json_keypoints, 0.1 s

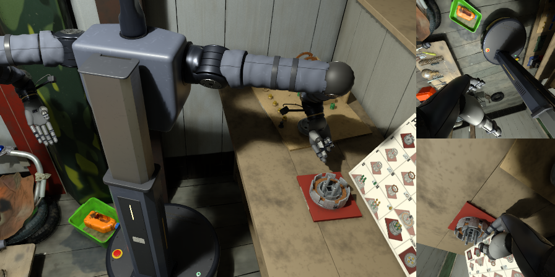R 126 -595 902, -90 -40 -14, 20 -13 -97, 3, tips 15 34 124, 16 60 125, 7 43 69, -10 41 62, -21 39 57. L 11 377 912, -63 -77 -9, -1 -11 99, 96, tips 15 12 123, 21 -106 124, 4 -106 125, -13 -107 122, -28 -104 102. Base. Camera -802 -437 1798, 70 19 -69, 25 -97 -1
{"right": {"points": [234.4, -546.2, 917.9, 123.5, -593.2, 912.7, 128.1, -596.1, 890.5], "thumb": [15.2, 33.9, 124.2], "index": [15.7, 60.4, 125.3], "middle": [6.8, 43.1, 69.1], "ring": [-10.0, 40.9, 62.2], "little": [-21.3, 39.4, 56.9]}, "left": {"points": [86.1, 469.7, 922.5, 10.3, 370.6, 969.4, 11.6, 382.9, 854.1], "thumb": [15.1, 12.0, 123.1], "index": [21.1, -105.7, 124.2], "middle": [4.0, -106.2, 125.3], "ring": [-12.5, -106.9, 121.5], "little": [-28.1, -104.4, 102.2]}, "base": [0.0, 0.0, 0.000]}

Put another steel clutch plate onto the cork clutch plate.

{"right": {"points": [234.2, -546.6, 917.0, 123.3, -593.5, 912.1, 127.8, -596.4, 890.1], "thumb": [15.1, 34.2, 124.2], "index": [15.6, 60.6, 125.3], "middle": [6.8, 41.7, 71.4], "ring": [-10.0, 40.7, 63.5], "little": [-20.7, 38.9, 59.0]}, "left": {"points": [86.4, 469.5, 922.5, 10.6, 370.4, 969.5, 11.9, 382.7, 854.1]}, "base": [0.1, 0.0, -0.001]}
